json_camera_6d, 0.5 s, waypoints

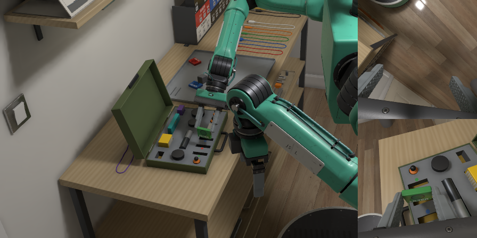R 88 27 1674, -26 96 -8, -88 -20 43, 47. L 163 122 1127, 11 80 58, 14 57 -81, 110. Base. Camera 1118, -10 -80 -59
{"right": {"position": [0.088, 0.027, 1.674], "rotation": [-0.398, -0.179, -0.900, -0.880, -0.203, 0.430], "gripper": 0.047}, "left": {"position": [0.163, 0.122, 1.127], "rotation": [0.984, -0.168, 0.054, 0.142, 0.569, -0.810], "gripper": 0.110}, "base": [0.000, 0.000, 0.000]}

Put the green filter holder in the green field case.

{"right": {"position": [0.069, 0.066, 1.659], "rotation": [-0.275, -0.239, -0.931, -0.948, -0.096, 0.304], "gripper": 0.037}, "left": {"position": [0.163, 0.122, 1.127], "rotation": [0.984, -0.168, 0.055, 0.142, 0.569, -0.810], "gripper": 0.110}, "base": [0.000, 0.000, 0.000]}
